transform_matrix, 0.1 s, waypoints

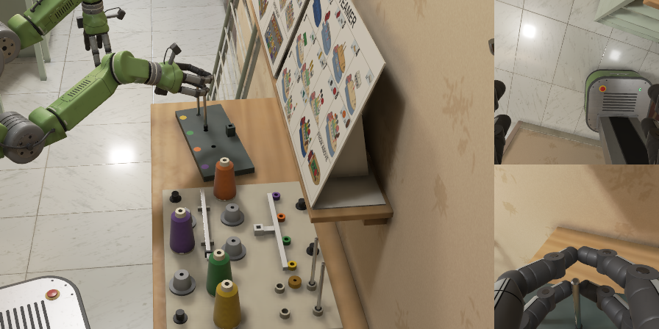R 644 -17 176, 91 9 -40, 10 -100 0, 0, tips 18 -5 146, 18 8 146, -18 9 146, -18 -11 146. L 427 310 127, 0 0 -100, 0 -100 0, 126, tips 18 74 147, 18 -74 147, -18 -74 147, -18 74 147. Base. Camera 123 -1537 1144, 31 73 -61, 92 -38 1
right matrix: 0.399 0.096 0.912 0.644 0.043 -0.995 0.086 -0.017 0.916 0.005 -0.401 0.176; gripper: 0.000; thumb: 0.018 -0.005 0.146; index: 0.018 0.008 0.146; middle: -0.018 0.009 0.146; ring: -0.018 -0.011 0.146
left matrix: 1.000 -0.001 -0.001 0.427 -0.001 -1.000 0.000 0.310 -0.001 0.000 -1.000 0.127; gripper: 0.126; thumb: 0.018 0.074 0.147; index: 0.018 -0.074 0.147; middle: -0.018 -0.074 0.147; ring: -0.018 0.074 0.147
base: 0.000 0.000 0.000

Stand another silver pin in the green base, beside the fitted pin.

right matrix: 0.399 0.096 0.912 0.644 0.043 -0.995 0.086 -0.018 0.916 0.005 -0.401 0.172; thumb: 0.018 -0.002 0.145; index: 0.018 0.005 0.145; middle: -0.018 0.004 0.144; ring: -0.018 -0.007 0.145
left matrix: 1.000 -0.001 0.000 0.427 -0.001 -1.000 0.000 0.309 0.000 0.000 -1.000 0.127
base: 0.000 0.000 0.001
